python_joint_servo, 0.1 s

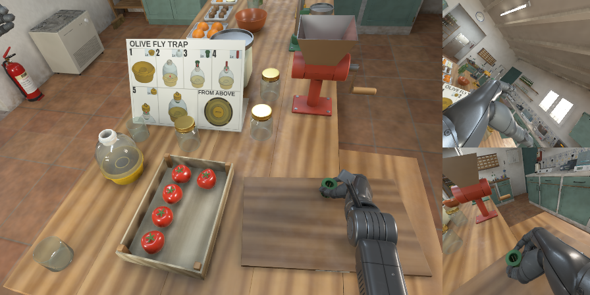R joints 19 54 -17 79 54 -31 63, 579 -462 58, 52 52 -68, 71 -71 0, 21, tips 15 20 124, 15 69 125, 6 43 74, -10 40 66, -21 39 59. L joints 50 31 5 90 106 -64 39, 508 220 506, -11 -99 7, -94 9 -32, 96, tips 15 12 123, 21 -106 124, 4 -106 125, -13 -107 122, -28 -104 102. Torso joints 380. Camera 127 -317 681, 65 20 -74, 20 -98 -10
right.servo_j([0.332, 0.937, -0.298, 1.372, 0.935, -0.544, 1.106])
right.gripper.move(0.021)
right.move_thumb(0.015, 0.020, 0.124)
right.move_index(0.015, 0.069, 0.125)
right.move_middle(0.006, 0.043, 0.074)
right.move_ring(-0.010, 0.040, 0.066)
right.move_little(-0.021, 0.039, 0.059)
left.servo_j([0.877, 0.535, 0.079, 1.576, 1.853, -1.125, 0.675])
left.gripper.move(0.096)
left.move_thumb(0.015, 0.012, 0.123)
left.move_index(0.021, -0.106, 0.124)
left.move_middle(0.004, -0.106, 0.125)
left.move_ring(-0.013, -0.107, 0.122)
left.move_little(-0.028, -0.104, 0.102)
torso.move(0.380)

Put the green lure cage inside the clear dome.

right.servo_j([0.332, 0.940, -0.295, 1.381, 0.931, -0.552, 1.113])
right.gripper.move(0.006)
right.move_thumb(0.016, 0.031, 0.123)
right.move_index(0.017, 0.057, 0.123)
right.move_middle(0.006, 0.043, 0.071)
right.move_ring(-0.010, 0.040, 0.063)
right.move_little(-0.021, 0.039, 0.057)
